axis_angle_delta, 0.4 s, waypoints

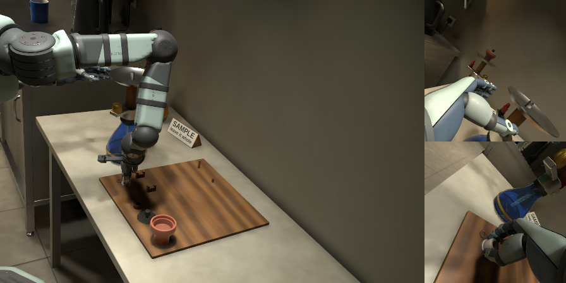R 310 -334 28, 0 0 -100, 87 50 0, 15, tips 13 25 104, 20 52 105, 4 53 105, -8 34 52. L 451 -138 270, 16 -99 -1, -99 -16 0, 76, tips 12 5 104, 18 -83 105, 3 -84 105, -10 -83 102. Base. Camera -751 -937 834, 84 28 -46, 39 -91 15

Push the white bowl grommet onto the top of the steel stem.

right position: 0.0 0.0 4.0; rotation: -0.86 -0.52 -0.01 0.6; gripper: 0.0; thumb: 0.2 2.0 -0.8; index: -0.1 -0.9 -0.3; middle: 0.0 -0.9 -0.3; ring: 0.0 0.0 -0.3
left position: 0.0 0.0 0.0; rotation: -0.27 -0.29 -0.92 0.5; gripper: 7.7; thumb: 0.0 0.0 0.0; index: 0.0 -0.1 0.0; middle: 0.0 0.0 0.0; ring: 0.0 0.0 0.0
base: 0.0 0.0 0.0
